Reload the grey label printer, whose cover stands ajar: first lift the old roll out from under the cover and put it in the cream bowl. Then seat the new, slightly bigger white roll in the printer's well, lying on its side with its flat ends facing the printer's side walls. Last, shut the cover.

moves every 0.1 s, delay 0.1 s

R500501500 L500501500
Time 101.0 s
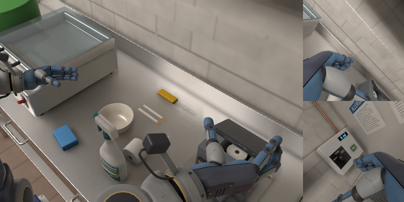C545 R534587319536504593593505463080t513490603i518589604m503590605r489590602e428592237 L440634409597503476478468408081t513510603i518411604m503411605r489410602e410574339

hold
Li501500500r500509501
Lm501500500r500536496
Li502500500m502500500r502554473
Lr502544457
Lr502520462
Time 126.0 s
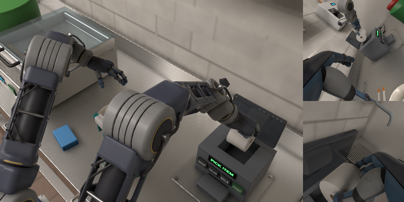C545 R572676395522591536585500447041t513503605i512575606m505538552r491536547e495597332 L464677451542590487414544528081t513511603i520411604m505410606r491466556e437610397

hold
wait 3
R499511499
R500522498
R500528498
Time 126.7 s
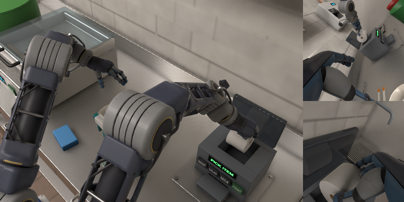C545 R572681395522591536585500447041t513503605i512575606m505538552r491536547e496599334 L464677451542590487414544528081t513511603i520411604m505410606r491466556e437610397

R499528499
R499529499
R500528499e505513510
R499527499e505513510
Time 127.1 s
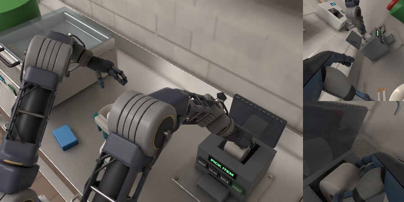C545 R572693395522591536585500447041t513503605i512575606m505538552r491536547e497604339 L464677451542590487414544528081t513511603i520411604m505410606r491466556e437610397

R499525499e503512510
R499520500
R500514499t500516500i501483499
R500507499t500505500i500494500
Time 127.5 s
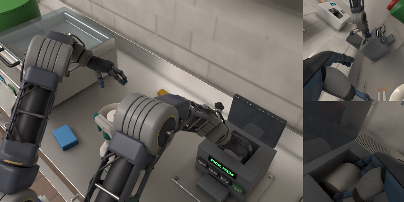C545 R572702395522591536585500447041t513502605i512575605m505538552r491536547e498609343 L464677451542590487414544528081t513511603i520411604m505410606r491466556e437610397

Rt500499500i500501500
Rt500497500i500503500
Ri500503500
R499501499
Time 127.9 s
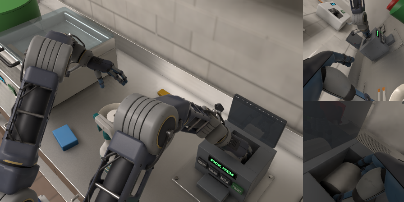C545 R572703395522591536585500447046t513499605i512578605m505538552r491536547e498609343 L464677451542590487414544528081t513511603i520411604m505410606r491466556e437610397

Ri500502500m500500501
Ri500502500m500499505r500499504
R499498499t500499500i500502500m500498506r500497505
R499489499m500499506r500498506
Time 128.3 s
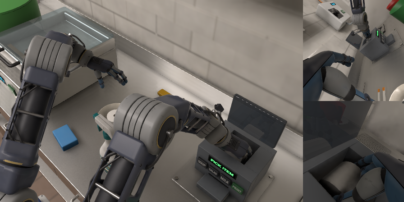C545 R572703395522591536585500447047t513499605i512580605m505537555r491536549e498609343 L464677451542590487414544528081t513511603i520411604m505410606r491466556e437610397

R499478499m500500505r500499504
R499468498m500501504r500500503
R498465497r500500502
R498469497
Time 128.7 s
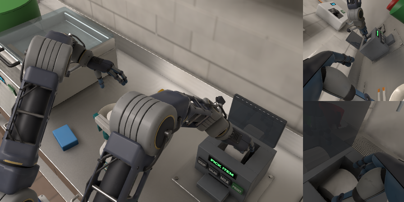C545 R571690394522591536585500447048t513498605i512581605m505537562r491534555e496602338 L464677451542590487414544528081t513511603i520411604m505410606r491466556e437610397

R498477498
R498488499
R499496499
hold
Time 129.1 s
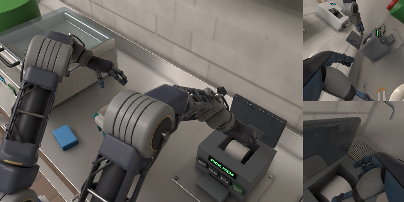C545 R571684394522591536585500447048t513498605i512581605m505537562r491534555e495599335 L464677451542590487414544528081t513511603i520411604m505410606r491466556e437610397

hold
R502489500499497498500
R505475502497494496500
R508462503496491495500
R510455504496490494500
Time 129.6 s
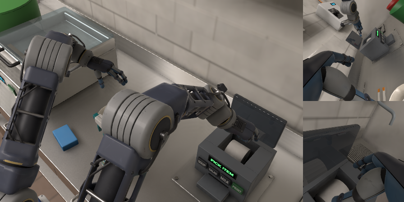C545 R572677395523591534588496452048t513498605i512581605m505537562r491534555e494596332 L464677451542590487414544528081t513511603i520411604m505410606r491466556e437610397

R512452506495489493500
R514454510495488493500e504494489
R521465519495489493500e512505499
R528477527496491494500
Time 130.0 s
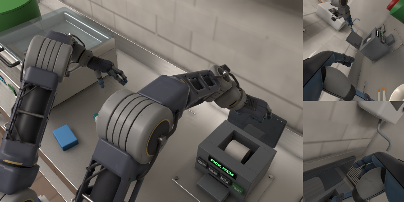C545 R578657399526591532593484468048t513498605i512581605m505537562r491534555e496595328 L464677451542590487414544528081t513511603i520411604m505410606r491466556e437610397

R530493533497493495500
R529504531498494496500
R519519521
R507528508
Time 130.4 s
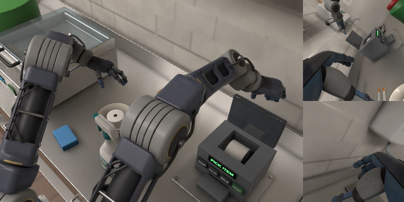C545 R591655412529591530595477479048t513498605i512581605m505537562r491534555e505607337 L464677451542590487414544528081t513511603i520411604m505410606r491466556e437610397

R492524493
R481515481
R473511471
R469513467t499499500e475472483
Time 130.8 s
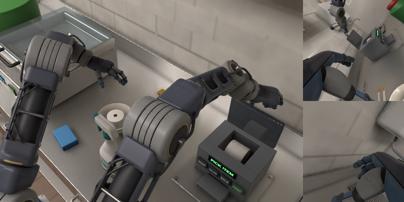C545 R587664408529591531595476479048t513498605i512581605m505537562r491534555e499601335 L464677451542590487414544528081t513511603i520411604m505410606r491466556e437610397

R470517468e478477486
R474523472t499499499
R478527477
R482529481
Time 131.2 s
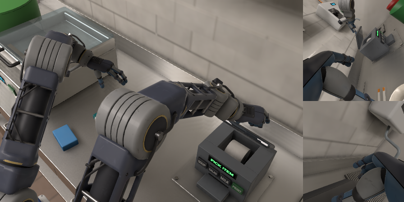C545 R575672395529590531595476479048t513498605i512581605m505537562r491534555e490594332 L464677451542590487414544528081t513511603i520411604m505410606r491466556e437610397

R487527486
R491524490
R494519494
R497514496
